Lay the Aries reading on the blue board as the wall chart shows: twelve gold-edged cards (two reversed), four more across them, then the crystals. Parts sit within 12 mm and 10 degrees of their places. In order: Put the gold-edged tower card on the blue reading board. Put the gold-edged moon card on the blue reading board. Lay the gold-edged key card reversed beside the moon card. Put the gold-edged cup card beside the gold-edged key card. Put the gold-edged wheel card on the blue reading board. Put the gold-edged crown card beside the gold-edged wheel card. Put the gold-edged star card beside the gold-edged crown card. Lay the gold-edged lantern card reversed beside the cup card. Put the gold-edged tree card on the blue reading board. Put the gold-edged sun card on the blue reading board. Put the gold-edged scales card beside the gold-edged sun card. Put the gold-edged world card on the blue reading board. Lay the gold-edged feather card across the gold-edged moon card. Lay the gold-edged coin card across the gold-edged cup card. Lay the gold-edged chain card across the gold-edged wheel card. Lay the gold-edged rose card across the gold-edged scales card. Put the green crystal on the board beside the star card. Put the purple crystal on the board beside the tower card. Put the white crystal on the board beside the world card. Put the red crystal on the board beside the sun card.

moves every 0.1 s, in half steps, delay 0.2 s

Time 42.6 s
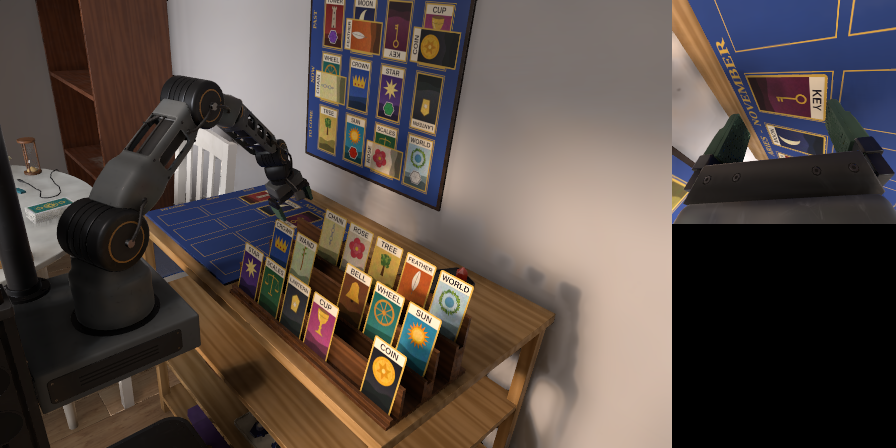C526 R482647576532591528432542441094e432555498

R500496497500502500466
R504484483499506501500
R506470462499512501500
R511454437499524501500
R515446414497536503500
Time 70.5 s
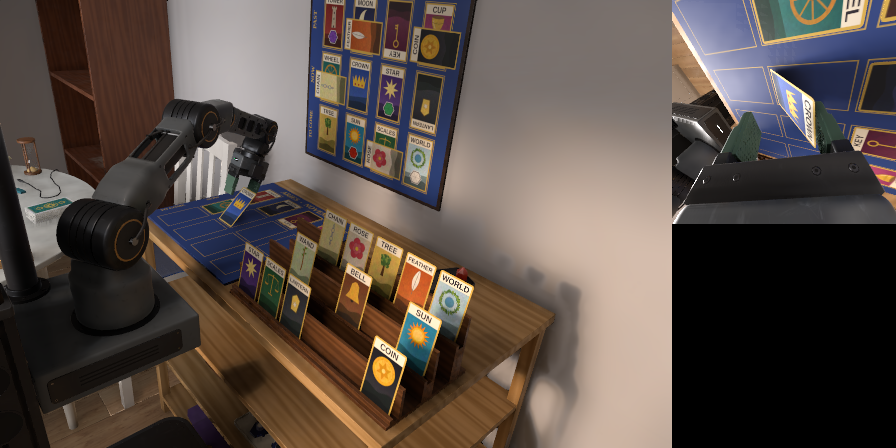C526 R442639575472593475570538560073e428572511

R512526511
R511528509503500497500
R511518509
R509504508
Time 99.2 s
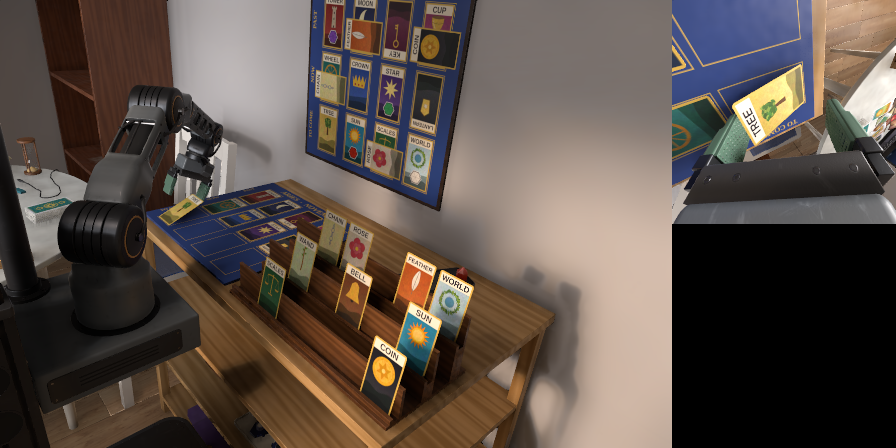C526 R402644575468591472431458441094e410565511

R509504508
hold
R501498501
hold
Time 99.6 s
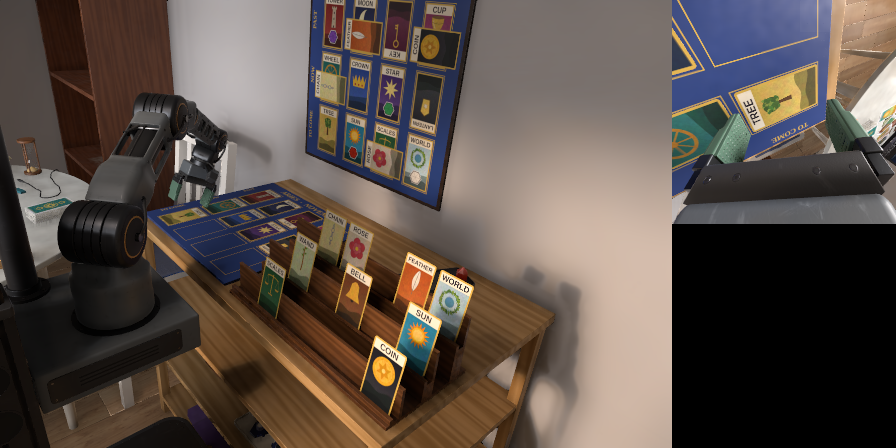C526 R404647577468591473431458441094e411568513

hold
R514488485500504500466
R527474468500510500500
R547464447501518499500
R559464431503524497500
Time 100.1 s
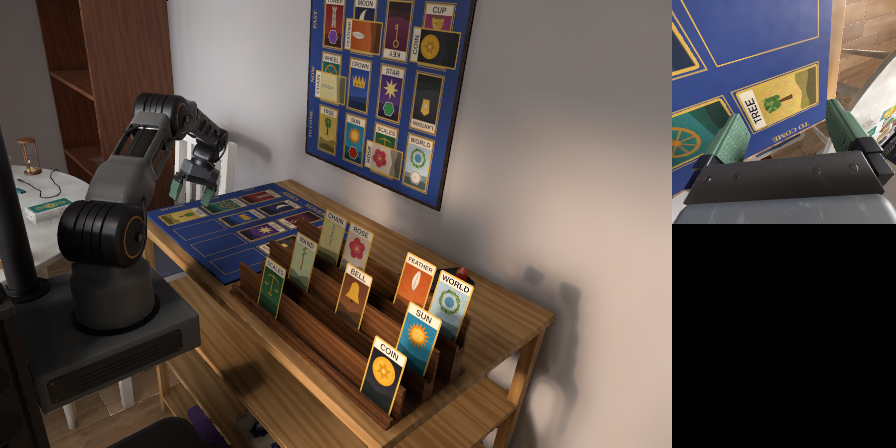C526 R405646576468591473431458442094e412566512

R574462415502534496500
R585462406502542496500
R589462402502548493500
R588462400502550493500
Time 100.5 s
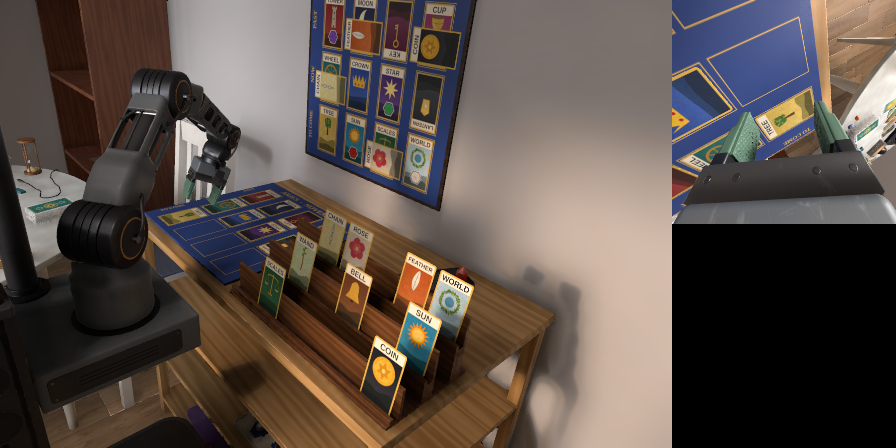C526 R417639562465592480421460454064e417551500

R589462399500554492500
R589462402500558492500
R592462402498562491500
R592462402498564491500
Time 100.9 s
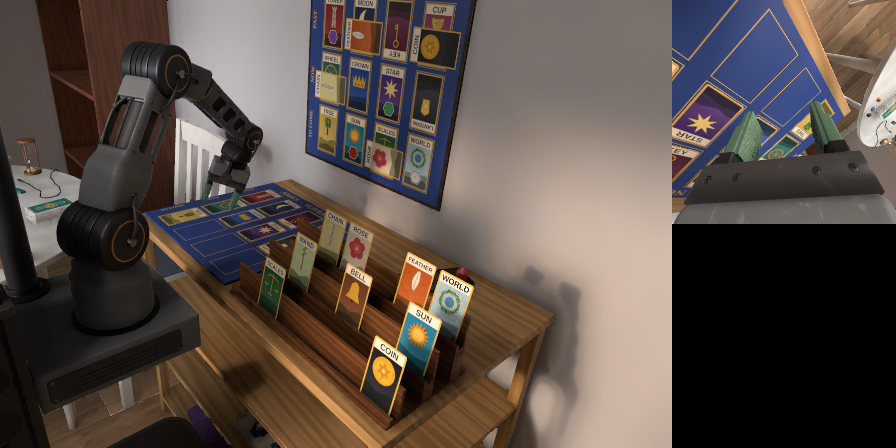C526 R435631542465594495408465484060e422537480

R593462400496566490500
R592462399496568490500
R592462399495570491500
R595462399493572493500
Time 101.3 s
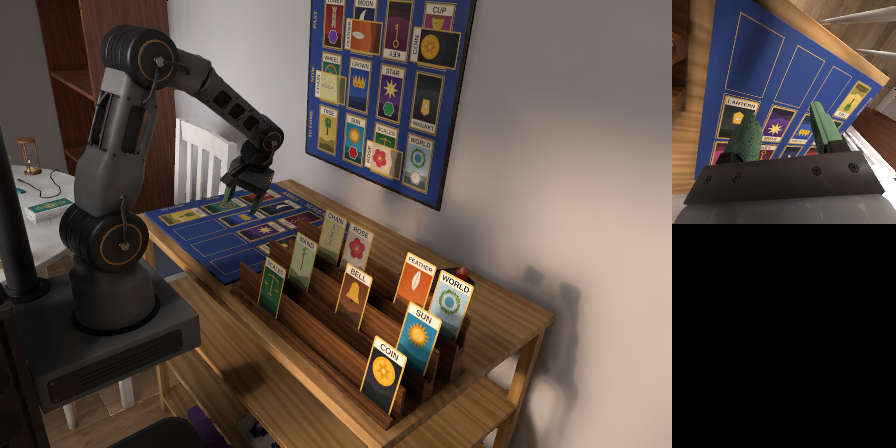C526 R456622519473596510410471533060e419529459

R595464399491572492500
R593470398491572492500
R595478396491572492500
R596486395489572494500
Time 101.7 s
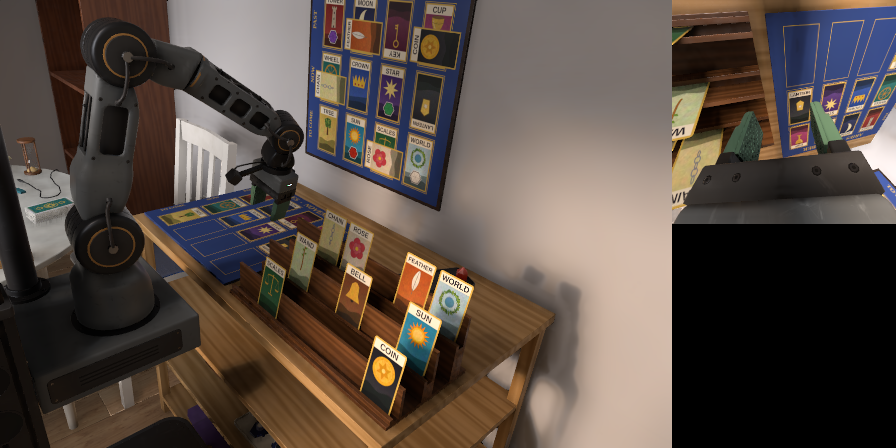C526 R475614497486598517437478574060e417527450

R598492394489572497500
R598496391489572497500
R598496391489570499500
R597496392489568499500
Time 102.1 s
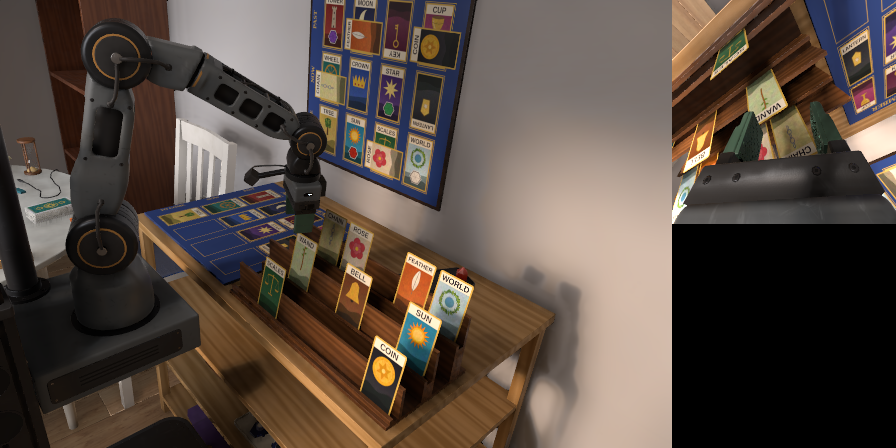C526 R494612476497599515481485597060e422528448

R598496391490566501500
R597496389490564501500
R597498389491560502500
R595498391491554502500
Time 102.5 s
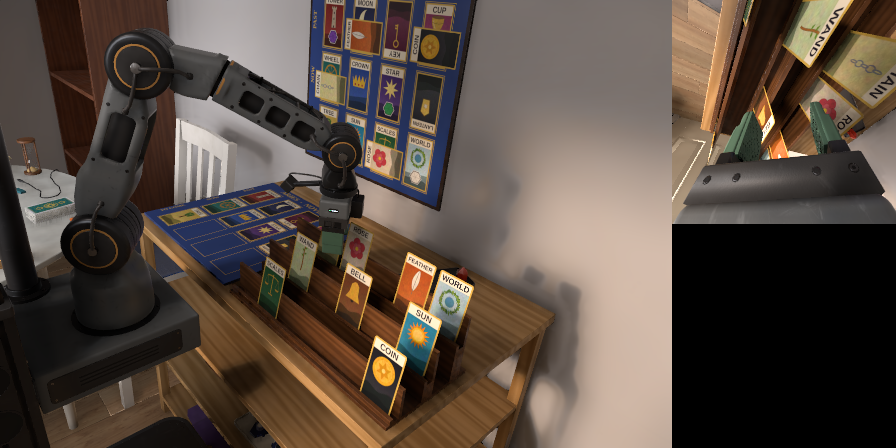C526 R513611453502600508528492596060e435532445

R592498393493548504500
R588498400494544503500
R577504412494536503500
R565510426496528501500
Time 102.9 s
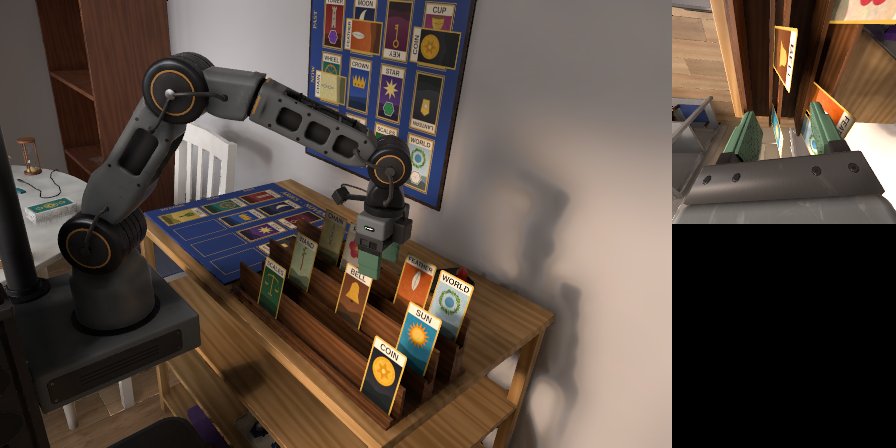C526 R532611431501600502561497579060e451541438

R548516446497518500500
R533518462497512500500
R518514481
R507506493
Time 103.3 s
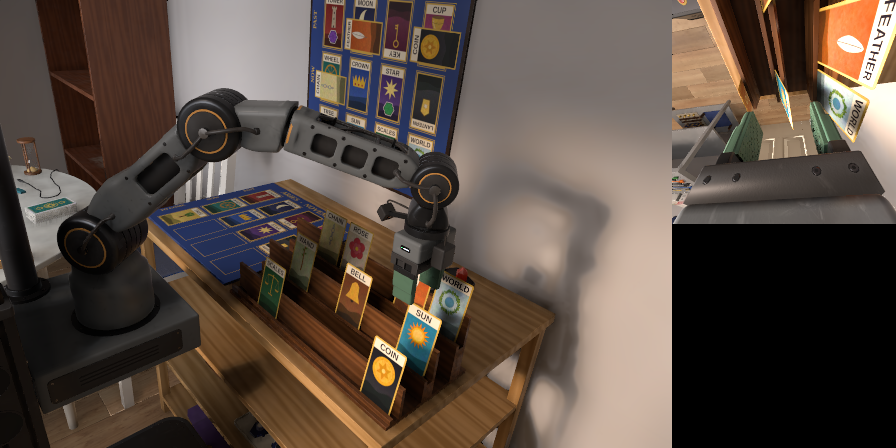C526 R544613417500600500574500567060e462551433

hold
hold
hold
R501526501500500500460
R500550500500500500460
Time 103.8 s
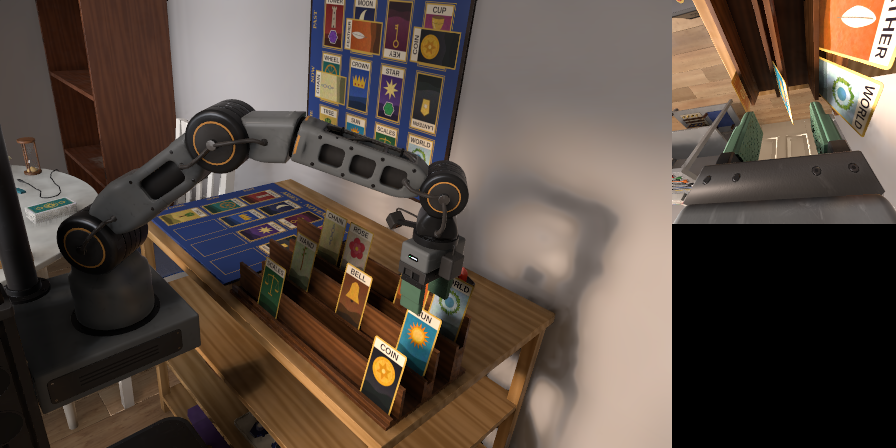C526 R545614415500600499576500565060e463552433

R499560499501500501460
R496548496
R491532492500500500460
R489518491500500500460
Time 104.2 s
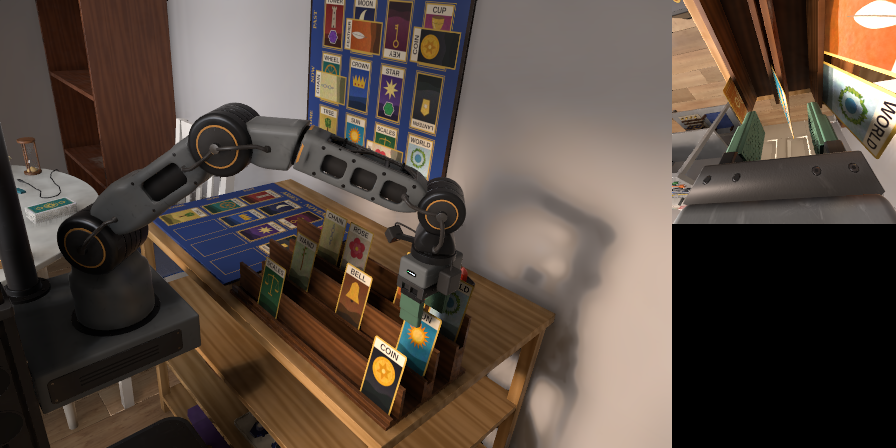C526 R545623415500600500576500566046e464554432

R492506494
R496502496
hold
hold
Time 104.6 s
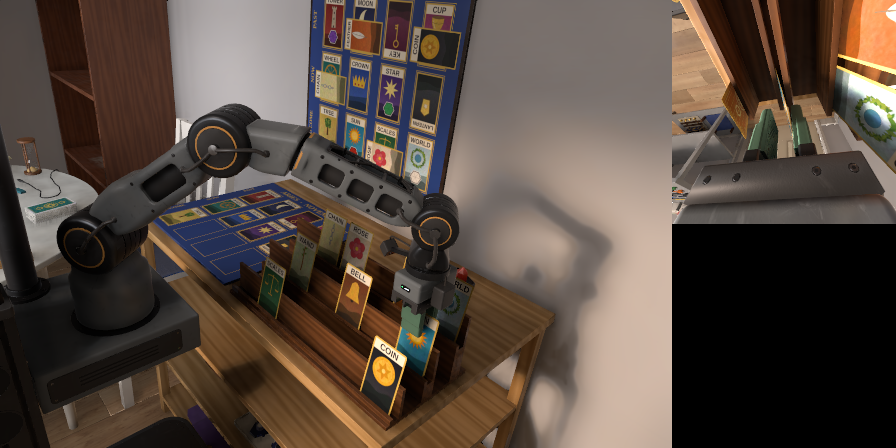C526 R543627414500600500575500566015e463554431

hold
hold
hold
hold
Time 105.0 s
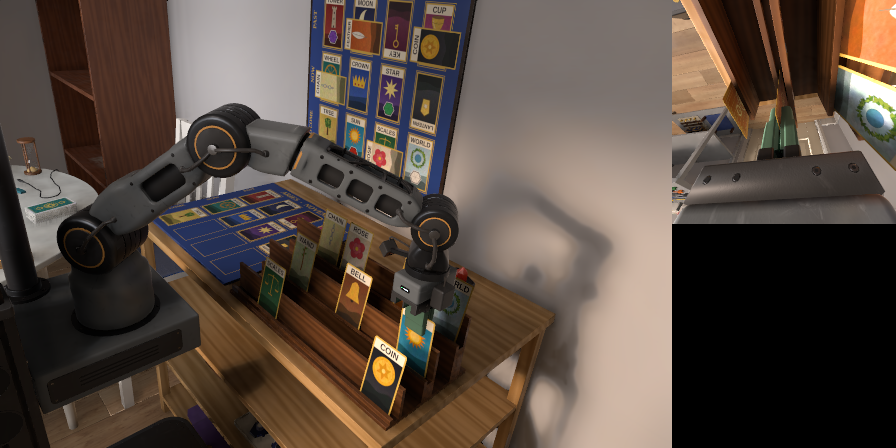C526 R543627414500600500576500566000e463554431

R499478501
R499454501
R496428504
R490416509
R477414523
